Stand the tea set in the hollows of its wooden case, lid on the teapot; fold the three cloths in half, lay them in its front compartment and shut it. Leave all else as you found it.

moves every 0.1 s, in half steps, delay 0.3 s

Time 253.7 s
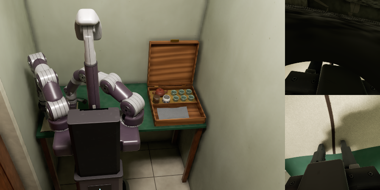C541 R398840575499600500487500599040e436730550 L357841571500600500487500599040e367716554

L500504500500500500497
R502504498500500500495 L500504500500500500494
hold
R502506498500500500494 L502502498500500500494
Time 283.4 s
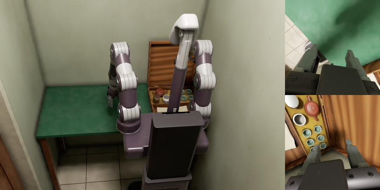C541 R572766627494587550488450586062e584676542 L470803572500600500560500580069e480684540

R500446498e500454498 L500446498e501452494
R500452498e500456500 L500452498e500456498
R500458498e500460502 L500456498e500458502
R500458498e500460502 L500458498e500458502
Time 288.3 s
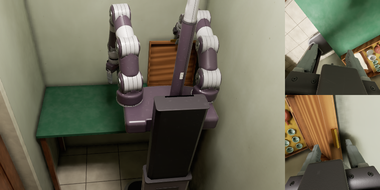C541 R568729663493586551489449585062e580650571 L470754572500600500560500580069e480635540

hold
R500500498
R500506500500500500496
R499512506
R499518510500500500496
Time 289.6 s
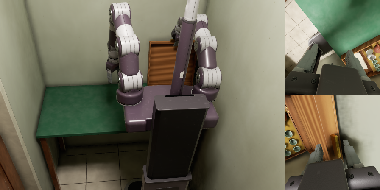C541 R567738668493586550489449585051e579658576 L470753572500600500560500580069e480634540

hold
R500500498
R500504500
R500508502
R499508504
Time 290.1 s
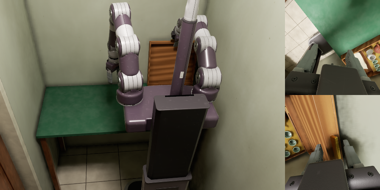C541 R567739668493586551489449585051e579659577 L470753572500600500560500580069e480634540

R499506504
R499506504
R500510502
R500510502
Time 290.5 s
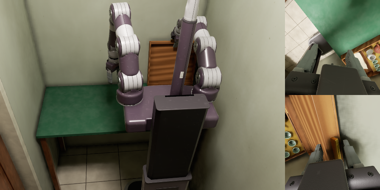C541 R567741669493586550489449585051e579661578 L470753572500600500560500580069e480634540

R499508504502500502497
R499508504
R502508502
R501502496
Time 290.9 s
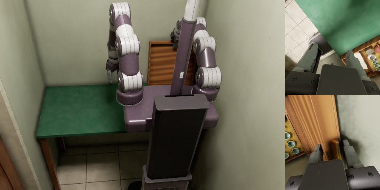C541 R567743671493586551489449585049e579663579 L470753572500600500560500580069e480634540

R501496490
R502494486
R502496484500500500497
R502496484
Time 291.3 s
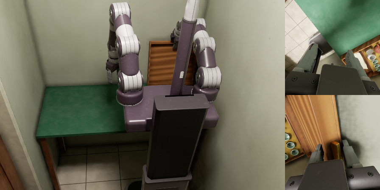C541 R567744671493586551489449585048e579665580 L470753572500600500560500580069e480634540

R502498482
R502498484
R502498484
R502500482
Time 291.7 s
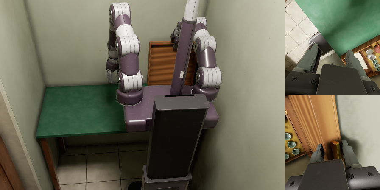C541 R567744669493585551489448585045e579662578 L470753572500600500560500580069e480634540

R502500482
R502500482
R502500484
R502500484
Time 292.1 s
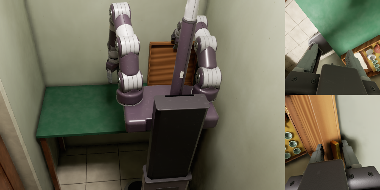C541 R567743667493585552489448585046e579660577 L470753572500600500560500580069e480634540

R502500484
R502500482
R502500482498500500503
R502500482
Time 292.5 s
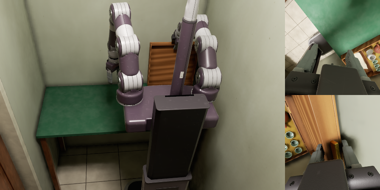C541 R568743664493585552489448585046e580658575 L470753572500600500560500580069e480634540

R502498484
R502498484
R502498484
R502498484
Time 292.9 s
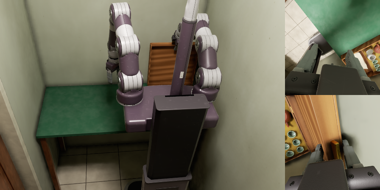C541 R568742662493586551489448585049e580656574 L470753572500600500560500580069e480634540

R502498486500500500497
R502498486
R502498486
R501498490
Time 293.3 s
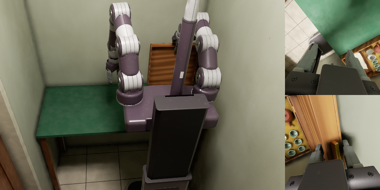C541 R568742659493586551489448585049e580654573 L470753572500600500560500580069e480634540

hold
hold
R501498490498500500500
R502498484
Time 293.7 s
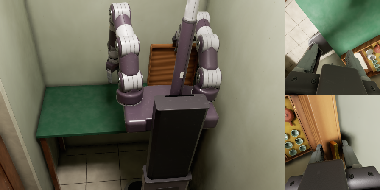C541 R568742657493586551489448585046e580652572 L470753572500600500560500580069e480634540

R503498478498502500500
R506498475498502500503
R506496471
R504494468
R505496466
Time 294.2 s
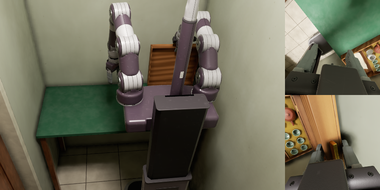C541 R569742655493586551489449585046e580651570 L470753572500600500560500580069e480634540

R505498464
R505498462
R505498462
R505500464
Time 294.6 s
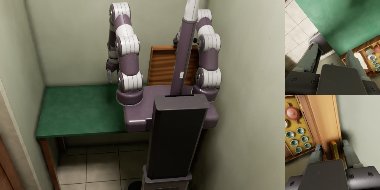C541 R570742649493586550489449586049e580647567 L470753572500600500560500580069e480634540

R507502465
R507502463
R505502462
R505504462
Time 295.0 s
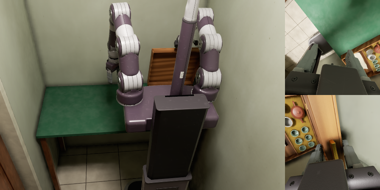C541 R571742641493586550489449586049e581643563 L470753572500600500560500580069e480634540

R506504460
R506506456
R506510454e501486490 Le500500500
R507512452e501486496 Le500500498
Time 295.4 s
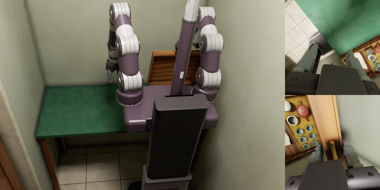C541 R572743634493586550489449586049e581641560 L470753572500600500560500580069e480634540

R507512450
R507514450
R507516450500500500503
R507520452500500500503
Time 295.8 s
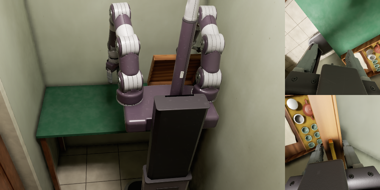C541 R573745625493586550489449586049e582638557 L470753572500600500560500580069e480634540

R506520454
R506524456
R506526458
R506528458
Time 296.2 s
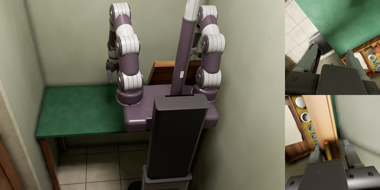C541 R574748616494586550489449586052e582637555 L470753572500600500560500580069e480634540

R506528458500500500503
R506528460
R507530461
R507532463
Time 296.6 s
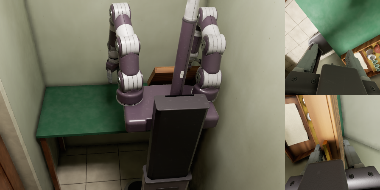C541 R575754606494586550489449586052e582639555 L470753572500600500560500580069e480634540

R505534464500500500504
R505534466
R505534464
R505536466
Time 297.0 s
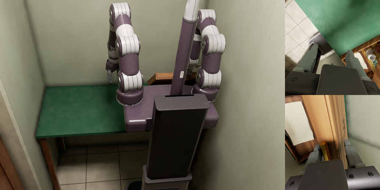C541 R576760600494586550489449585055e582643557 L470753572500600500560500580069e480634540

R504536468500500500504
R504536470
R504538470500500500503
R504540472
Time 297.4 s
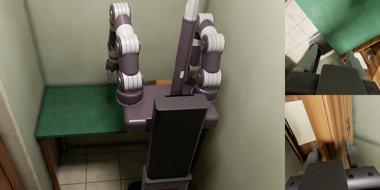C541 R577769592494586550489449586060e581650560 L470753572500600500560500580069e480634540

R504540474500500500503
R503540476
R503540478500500500503
R503538480
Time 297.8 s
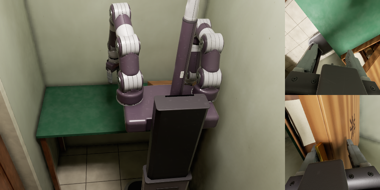C541 R578777586494586550489449585067e581659564 L470753572500600500560500580069e480634540

R502536482500500500503e500544516
R502534484e500542518
R502532486500500500503e500538512 Le500502498
R501526490
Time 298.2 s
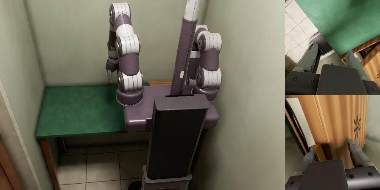C541 R579786582494586550489449585074e580669567 L470753572500600500560500580069e480634540

R501520492
R501516494
R503510496
R502504498
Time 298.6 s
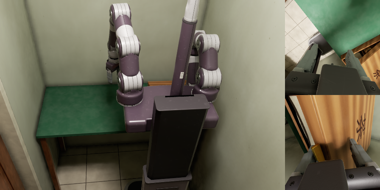C541 R579793579494586550489449585080e580677569 L470753572500600500560500580069e480634539

hold
R500498500
hold
R500498500
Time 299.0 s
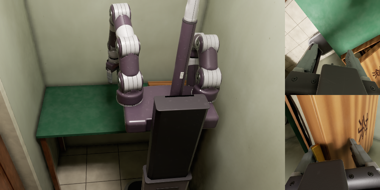C541 R579796578494586550489449585080e580681570 L470753572500600500560500580069e480634540

R500504500
R500508498502500500503
R500514498
R501520494502500500500
R501520490504500501500
R502518486506500501494
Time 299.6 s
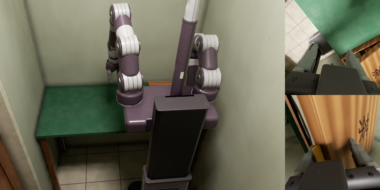C541 R579797578494586551489449585083e580682570 L470753572500600500560500580069e480634540

R502516486506500501500
R502516486
R502518484504500501500
R502518482504500503497
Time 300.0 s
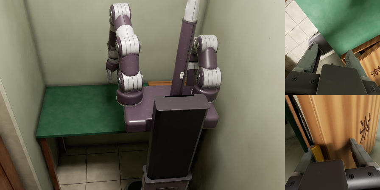C541 R579801576493585553489447584078e580688570 L470753572500600500560500580069e480634540

R502518482504500503500
R504516486504500501500
R502516488504500501500
R502516488504500501500
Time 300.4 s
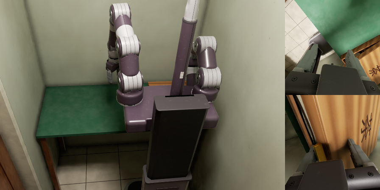C541 R580805574493583555489444582075e581695569 L470753572500600500560500580069e480634539

R501516492
R501512496502500500500
R500510498502500500500
R500506498502500500500
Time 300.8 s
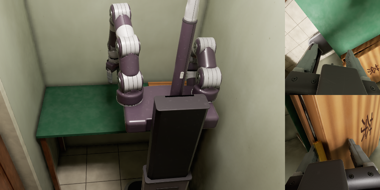C541 R580809571492581558489441580075e581701568 L470753572500600500560500580069e480634539

hold
R500498500
R500498500
hold
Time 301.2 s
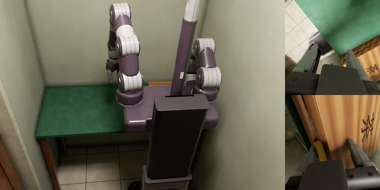C541 R580812571492580559489440580075e581705567 L470753572500600500560500580069e480634539

hold
R500502500502500500500
R500504500502500500503
R500506500504500501500
R500506500
R500506500
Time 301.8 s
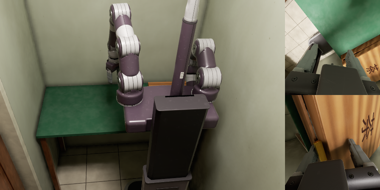C541 R580813571492580559489440579075e581705567 L470753572500600500560500580069e480634540

R500506500
R500506500
R500506500502502502500
R500506502
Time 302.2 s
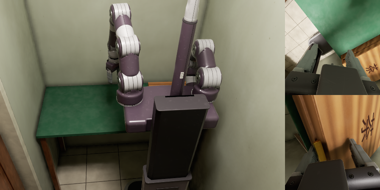C541 R580815571492579560489439578079e581708566 L470753572500600500560500580069e480634540

R500506502504500501503
R500504502
R500504500
R500504500
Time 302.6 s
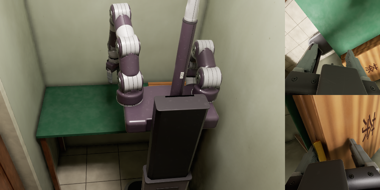C541 R580817571492579561490439578080e581710566 L470753572500600500560500580069e480634540

R500504500
R500502502
R500504502
R500504502
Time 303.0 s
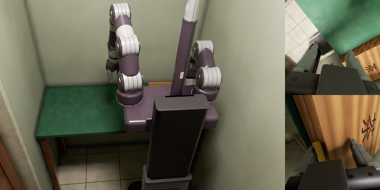C541 R580818571492578562489438578083e581712565 L470753572500600500560500580069e480634540

R500504500
hold
hold
hold
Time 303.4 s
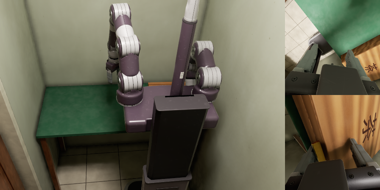C541 R580819571492578562490438577082e581712565 L470753572500600500560500580069e480634540

R501494492502500500512
R502486486
R503472478
R504462470498500500500
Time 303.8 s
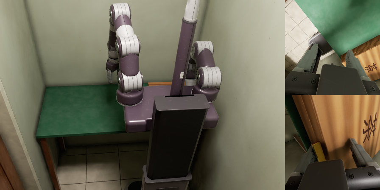C541 R580819571492578562490437577083e581713565 L470753572500600500560500580069e480634539

R504450474494500499500
R502442482488500498500
R500440500480500497500
R500440516474500496500
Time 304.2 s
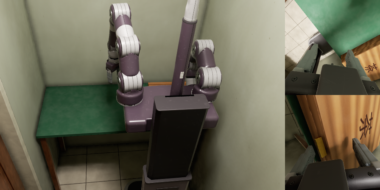C541 R581813566492578561490438578094e581710565 L470753572500600500560500580069e480634539

R499440522470500496500
R497440522470500496500
R497444520474500496500
R498450516476500497500
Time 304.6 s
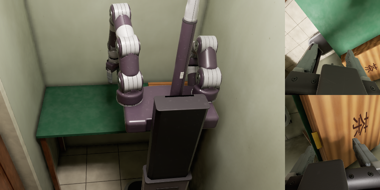C541 R581801567494587549488451586094e581692568 L470753572500600500560500580069e480634540

R498464512482500498500
R499476508490500499500
R500488502496500499500
hold
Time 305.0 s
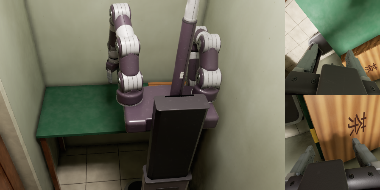C541 R580790571496594532488467594094e580670569 L470753572500600500560500580069e480634539

hold
hold
hold
hold
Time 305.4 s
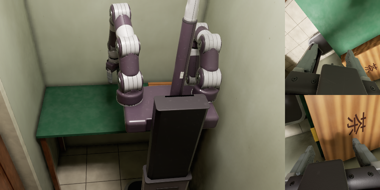C541 R580788572496595529487470595094e580665568 L470753572500600500560500580069e480634539

hold
hold
hold
hold
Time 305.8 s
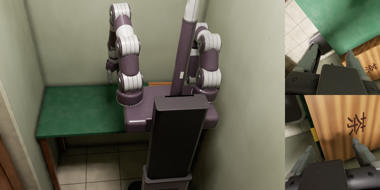C541 R580788572496595530487470595094e580665568 L470753572500600500560500580069e480634539

hold
